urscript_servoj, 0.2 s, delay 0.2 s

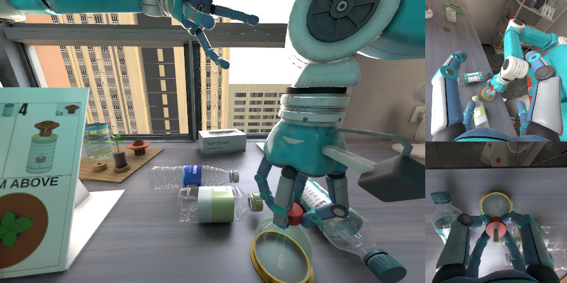R joints 87 16 -74 98 84 -90 20, 348 43 98, 0 0 -100, 21 98 0, 27, tips 0 -20 122, 20 0 122, 0 20 122, -20 0 122. L joints 84 85 -64 109 -23 54 -80, 418 170 369, 0 -90 -44, -35 -41 84, 122, tips 0 67 123, 68 0 123, 0 -67 123, -67 0 123. Torso joints 396. Base. Head 32 18. Camera 156 49 252, 81 50 -31, 53 -85 0
servoj([1.5136, 0.2763, -1.2966, 1.7078, 1.4617, -1.5634, 0.3544]) # right
rq_move(201) # right
set_thumb([0.000, -0.020, 0.122]) # right
set_index([0.020, 0.000, 0.122]) # right
set_middle([0.000, 0.020, 0.122]) # right
set_ring([-0.020, 0.000, 0.122]) # right
servoj([1.4610, 1.4792, -1.1134, 1.9101, -0.3965, 0.9499, -1.3977]) # left
rq_move(9) # left
set_thumb([0.000, 0.067, 0.123]) # left
set_index([0.068, 0.000, 0.123]) # left
set_middle([0.000, -0.067, 0.123]) # left
set_ring([-0.067, 0.000, 0.123]) # left
set_torso([0.396])
set_base([0.000, 0.000, 0.0000])
set_head([0.5566, 0.3159])

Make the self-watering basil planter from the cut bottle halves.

servoj([1.4749, 0.2619, -1.2708, 1.7001, 1.4286, -1.6001, 1.0922]) # right
rq_move(231) # right
set_thumb([0.000, 0.005, 0.107]) # right
set_index([-0.015, 0.000, 0.097]) # right
set_middle([0.000, -0.015, 0.097]) # right
set_ring([0.016, 0.000, 0.097]) # right
servoj([1.4617, 1.4776, -1.1137, 1.9073, -0.3967, 0.9512, -1.3974]) # left
set_thumb([0.000, 0.068, 0.123]) # left
set_middle([0.000, -0.067, 0.124]) # left
set_ring([-0.068, 0.000, 0.123]) # left
set_head([0.5547, 0.3159])
